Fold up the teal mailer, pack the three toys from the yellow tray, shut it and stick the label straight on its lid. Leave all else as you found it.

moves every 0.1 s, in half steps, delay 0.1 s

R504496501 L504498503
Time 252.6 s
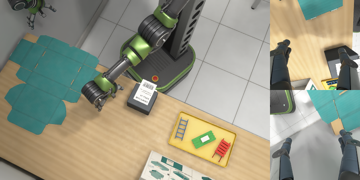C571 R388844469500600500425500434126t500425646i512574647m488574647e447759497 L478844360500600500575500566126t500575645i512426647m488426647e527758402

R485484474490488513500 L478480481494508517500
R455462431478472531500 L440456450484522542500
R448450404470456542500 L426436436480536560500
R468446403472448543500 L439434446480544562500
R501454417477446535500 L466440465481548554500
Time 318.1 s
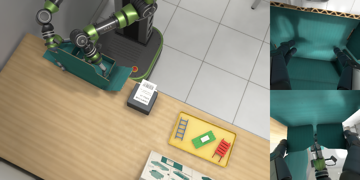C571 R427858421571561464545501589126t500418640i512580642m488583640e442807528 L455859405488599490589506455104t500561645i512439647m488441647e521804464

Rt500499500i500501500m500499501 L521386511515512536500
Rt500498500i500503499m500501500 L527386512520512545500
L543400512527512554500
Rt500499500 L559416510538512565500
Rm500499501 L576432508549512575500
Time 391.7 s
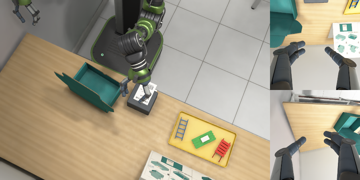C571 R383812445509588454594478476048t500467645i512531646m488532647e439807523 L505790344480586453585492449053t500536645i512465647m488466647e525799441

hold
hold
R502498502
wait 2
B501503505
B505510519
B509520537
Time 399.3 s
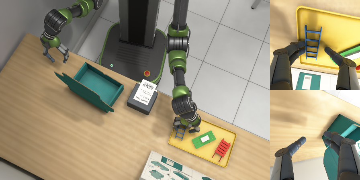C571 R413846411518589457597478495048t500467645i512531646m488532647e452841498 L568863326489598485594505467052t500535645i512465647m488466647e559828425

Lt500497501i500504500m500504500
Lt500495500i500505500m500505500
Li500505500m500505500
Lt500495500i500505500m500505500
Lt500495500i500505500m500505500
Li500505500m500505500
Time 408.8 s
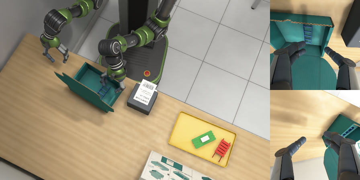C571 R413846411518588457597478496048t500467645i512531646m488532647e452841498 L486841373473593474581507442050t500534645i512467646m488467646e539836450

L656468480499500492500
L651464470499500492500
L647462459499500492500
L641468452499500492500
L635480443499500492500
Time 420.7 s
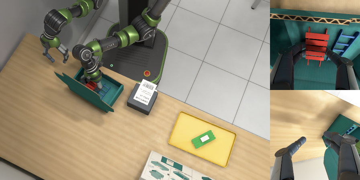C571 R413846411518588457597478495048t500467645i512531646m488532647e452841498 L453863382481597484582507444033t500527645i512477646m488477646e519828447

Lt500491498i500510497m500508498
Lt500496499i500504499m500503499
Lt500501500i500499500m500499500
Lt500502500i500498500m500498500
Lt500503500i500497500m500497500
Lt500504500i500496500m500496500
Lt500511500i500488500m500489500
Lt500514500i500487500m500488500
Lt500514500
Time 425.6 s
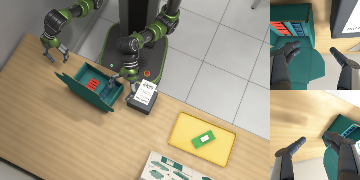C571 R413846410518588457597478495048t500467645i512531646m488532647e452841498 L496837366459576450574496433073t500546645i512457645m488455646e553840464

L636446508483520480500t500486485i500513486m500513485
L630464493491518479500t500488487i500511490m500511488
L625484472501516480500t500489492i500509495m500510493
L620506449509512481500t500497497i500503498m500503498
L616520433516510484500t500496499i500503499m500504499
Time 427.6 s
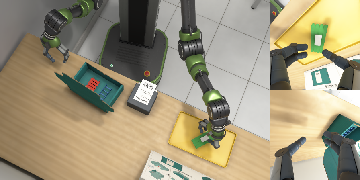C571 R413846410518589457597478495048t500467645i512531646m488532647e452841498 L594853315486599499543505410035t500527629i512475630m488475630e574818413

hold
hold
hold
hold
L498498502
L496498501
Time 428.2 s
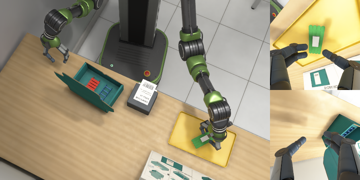C571 R413846410518589457597478495048t500467645i512531646m488532647e452841498 L593853315487599499543505410035t500527629i512475630m488475630e574818413

hold
hold
hold
L494518501500498500500
L492536501500494500500
L490548501
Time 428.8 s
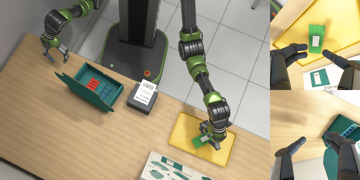C571 R413846410518589457597478495048t500467645i512531646m488532647e452841498 L593855315487599499543505410035t500527629i512475630m488475630e573819413

L494548501
L496544499
L498542502
L500526502
L500512502
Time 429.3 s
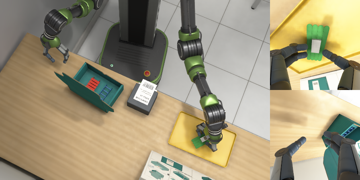C571 R413846410518589457597478495048t500467645i512531646m488532647e452841498 L592865314487599499545505411035t500526629i512475630m488475630e572820415

hold
Lt500501501
hold
L499504504t500497501i500504500m500504500
Lt500496501i500505500m500505500
Lt500496501
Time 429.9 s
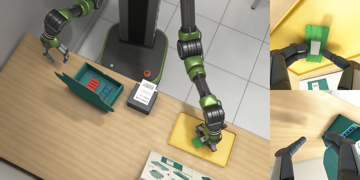C571 R413846410518589457597478495048t500467645i512531646m488532647e452841498 L592866314487599498545504411029t500523629i512477630m488477630e572820415

Lt500496500i500505500m500505500
Lt500496500i500500501m500505500
Lt500496501i500499500
Lt500496501m500499500
Lt500496501
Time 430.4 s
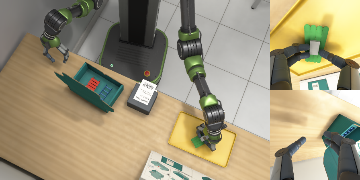C571 R413846411518589457597478495048t500467645i512531646m488532647e452841498 L592866314487599498545504411021t500517629i512479631m488481631e572820415

Lt500496501
Lt500496501
Lt500501501i500501500m500501500
Lt500500499i500503499m500503499
Lt500500499i500504499m500504499
Lt500499499m500504499
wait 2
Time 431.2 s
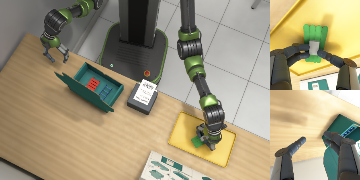C571 R413846410518589457597478495048t500467645i512531646m488532647e452841498 L592866314487599498545505411017t500514628i512479630m488481630e572820415

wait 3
L500498502
L500490502
L500470502
L500448502
L500434502t500498500i500502500
L499432504t500497500i500502500m500502500
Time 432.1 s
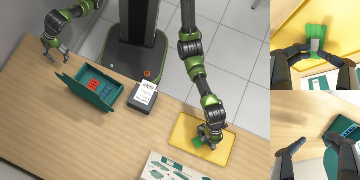C571 R413846410518589457597478495048t500467645i512531646m488532647e452841498 L592859314487599499545505411013t500513628i512481630m488483630e572819414

L499452504t500499502i500502501m500502501
L500474502t500497502i500504501m500504501
Lt500497502i500504501m500504501
Lt500496500i500505500m500505500
Lt500496500i500505500m500505500
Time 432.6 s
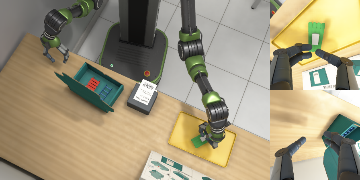C571 R413846410518589457597478495048t500467645i512531646m488532647e452841498 L592853314487599499545505411005t500508630i512486631m488488631e573818413

Lt500501500i500502500m500501500
Lt500514500i500492500m500491500
L501496504t500520500i500486500m500485500
L503496504
L505496505
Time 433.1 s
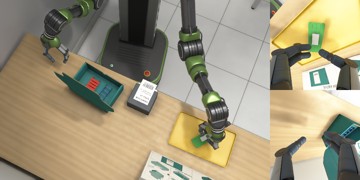C571 R413846410518589457597478495048t500467645i512531646m488532647e452841498 L592853314487599499545505411028t500523630i512478631m488478631e573818413

L504498503
hold
Lm500499500
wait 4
L499496504
hold
hold
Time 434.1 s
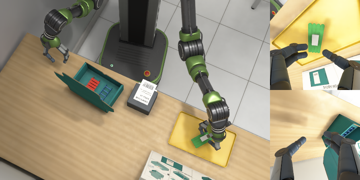C571 R413846410518589457597478495048t500467645i512531646m488532647e452841498 L592853314487599499545505411035t500527630i512475631m488475631e573818413

hold
L497518506500498500500
L495538507500496500500
L493550507
L493548505
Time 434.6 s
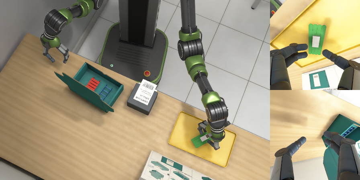C571 R413846410518589457597478495048t500467645i512531646m488532647e452841498 L592858315487599499546505411035t500527630i512475631m488475631e573820414

L496544503
L497540504
L500528502
hold
hold
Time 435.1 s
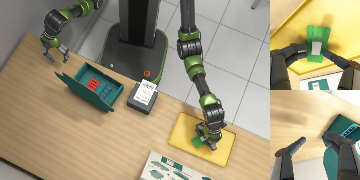C571 R413846411518589457597478495048t500467645i512531646m488532647e452841498 L591865315487599498546505412034t500526629i512475631m488475631e572821416

hold
Lt500496501i500505500m500505500
hold
Lt500496501i500505500m500505500
Lt500495500i500505500m500505500
Lt500495500i500505500m500505500
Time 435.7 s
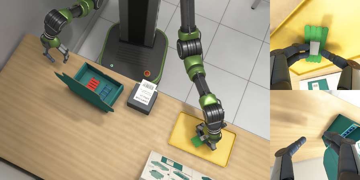C571 R413846410518589457597478495048t500467645i512531646m488532647e452841498 L592865315487599498546504412024t500521629i512480631m488480631e572821416

Lt500495500i500501500m500505500
Lt500496501m500502500
Lt500498501m500499500
Lt500499499i500503499m500502499
Lt500499498i500505498m500504498
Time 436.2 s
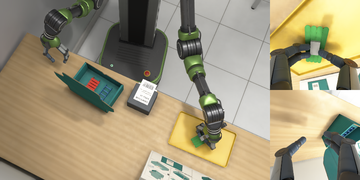C571 R413846410518589457597478495048t500467645i512531646m488532647e452841498 L591866315487599498546505412018t500516629i512481631m488482631e572821416

hold
Lt500498499
Li500502500m500502500
Lt500497499
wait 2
L500498502
L500494502
L500480502
L500458502
L500440502t500498500i500503499m500502499
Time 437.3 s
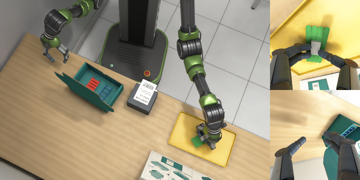C571 R413846410518589457597478495048t500467645i512531646m488532647e452841498 L591864315487599499546505412013t500515628i512484631m488485630e572820415

L500430502t500498500i500503499m500502499
L499442504t500499502i500503500m500502501
L500464502t500497502i500504501m500504501
Li500504501
Lt500496500i500505500m500505500
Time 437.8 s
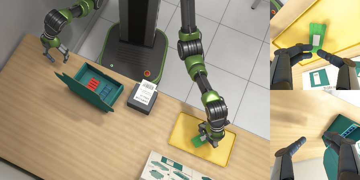C571 R413846410518589457597478495048t500467645i512531646m488532647e452841498 L591853316487599498546505412007t500512629i512488631m488488631e573819414

Lt500495500i500505500m500505500
Lt500507500i500494500m500494500
L502498502t500517500i500484500m500484500
Li500483500m500483500
L504498503t500511500
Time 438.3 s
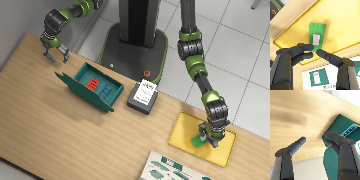C571 R413846410518589457597478495048t500467645i512531646m488532647e452841498 L592853315487599499546505412019t500519630i512483631m488483631e573819413

L504498503
hold
hold
hold
L498518502
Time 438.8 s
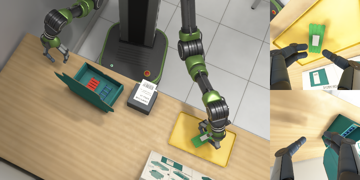C571 R413846410518589457597478495048t500467645i512531646m488532647e452841498 L592853315487599499546505412035t500526629i512474631m488474631e573819413

L496536503
L496550503500498500500
L496548503
L498546502
L500540502
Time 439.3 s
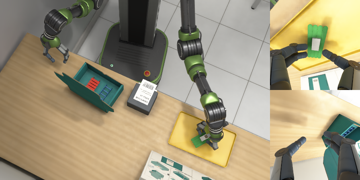C571 R413846410518589457597478495048t500467645i512531646m488532647e452841498 L592862315487599499547505412035t500526629i512474631m488474631e572820415

L500528502
hold
hold
hold
Lt500495500i500505500m500505500
hold
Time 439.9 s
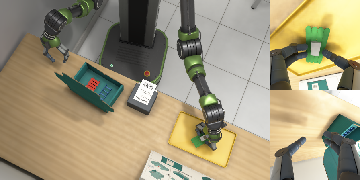C571 R413846410518589457597478495048t500467645i512531646m488532647e452841498 L592866315487599498547505412035t500526629i512474630m488475631e572821416

Lt500501500i500505500m500505500
Lt500502500i500505500m500505500
Li500505500m500505500
Li500505500m500505500
Lt500499500i500499500m500500499
Lt500496499i500500499m500501499
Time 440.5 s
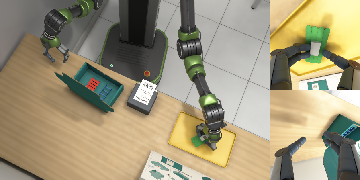C571 R413846410518589457597478495048t500467645i512531646m488532647e452841498 L592866316487599498547505412027t500526630i512482630m488482631e572821416

Lt500494498i500501499m500502499
Lt500494497i500503498m500503498
Li500504499
Lt500494498m500504499
Lm500504499
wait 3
L500496502
L500494502
L500478502
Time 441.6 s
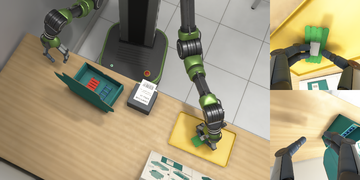C571 R413846410518589457597478495048t500467645i512531646m488532647e452841498 L592866316487599498547505412026t500524629i512481630m488482630e572821416

L500458502
L500438502
L500430502
L500440502
L500464502
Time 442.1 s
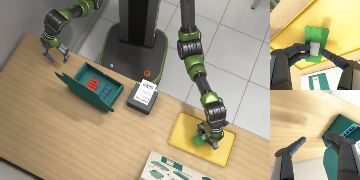C571 R413846410518589457597478495048t500467645i512531646m488532647e452841498 L592856316487599498547505412026t500524629i512481630m488482630e572819414

hold
hold
hold
L459480537488502502500
L418464572477504507500
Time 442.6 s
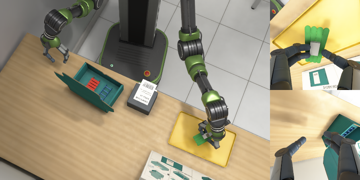C571 R413846410518589457597478495048t500467645i512531646m488532647e452841498 L592853316487599498547505412026t500524629i512481630m488482630e572820415

L386452600468506510500
L379448607466506512500
L379450607464506511500
L379452605466506512500
L379452605466506512500
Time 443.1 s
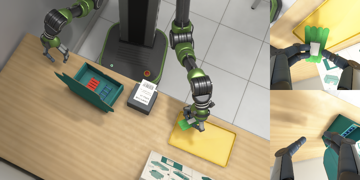C571 R413846411518589457597478495048t500467645i512531646m488532647e452841498 L568843335480595475544486411026t500524629i512481630m488482630e562836442

L379450605466506512500
L379450605466506512500
L379450605466506514500
L379454603466506514500
L380458597468506512500
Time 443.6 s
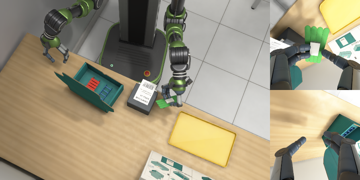C571 R413846411518589457597478495048t500467645i512531646m488532647e452841498 L542832357472584453543467416026t500524629i512481630m488482630e559841471

L379470579474508511500
L377486558483508510500
L371508527495508509500
L368528505505508509500
L365542484515510506500t500494497i500505498m500503500
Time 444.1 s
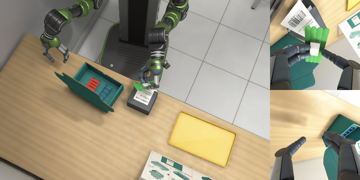C571 R413846411518589457597478495048t500467645i512531646m488532647e452841498 L514829370464574443542458419026t500524629i512481630m488482630e563840478

L364552476522510503500
L363550484529508498500
L365544498533508492500
L368532519538506487500
L372526536541506481500
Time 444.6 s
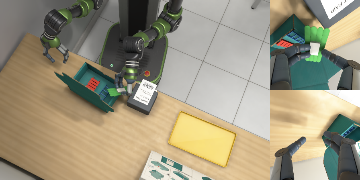C571 R413846410518589457597478495048t500467645i512531646m488532647e452841498 L485840367462583460536474411026t500524629i512481630m488482631e548839460

L377522546543506477500
L389526550544506475500
L414542539540504475500
L442560527533504476500
L472574514525502479500
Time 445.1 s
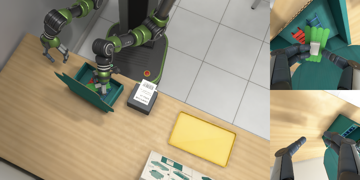C571 R413846411518589457597478495048t500467645i512531646m488532647e452841498 L461847376477597489531497405026t500524629i512481630m488482631e528831447

L489576507518500482500
L500564502512500487500
L502548500
L502526500
hold
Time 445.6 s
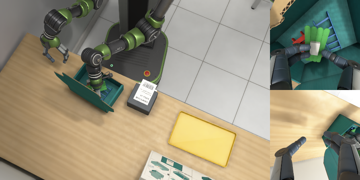C571 R413846410518589457597478495048t500467645i512531646m488532647e452841498 L458861377487599501530504405026t500524629i512481630m488482631e525830445

hold
L504500501t500496499i500503500m500504498
Li500502500m500504498
Lt500499503i500500502m500504501
Lt500503503i500498502m500499501
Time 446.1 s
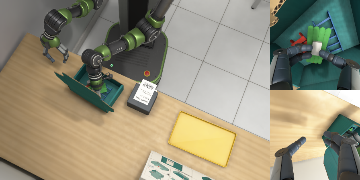C571 R413846411518588457597478495048t500467645i512531646m488532647e452841498 L458862377487599500530504405014t500517627i512487629m488486629e525830445

L502500502t500501501i500500501m500501500
Lt500497499i500504499m500504498
L502498500t500495498
Lt500496499
Li500503499
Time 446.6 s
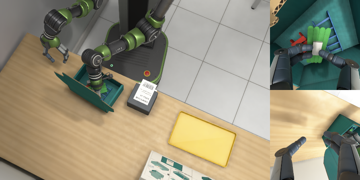C571 R413846410518589457597478495048t500467645i512531646m488532647e452841498 L458862377487599500530504405013t500517628i512487630m488487630e525830445

Lt500496499
hold
R502496500495508493500t500501500i500499500m500499500 L502500502t500497499i500502499m500502499
R500492498480528471500t500505499i500497499m500496499 Lt500500499i500501500m500501500
R498488498466550449500t500501500i500499500m500499500 Lt500501500i500499500m500499500
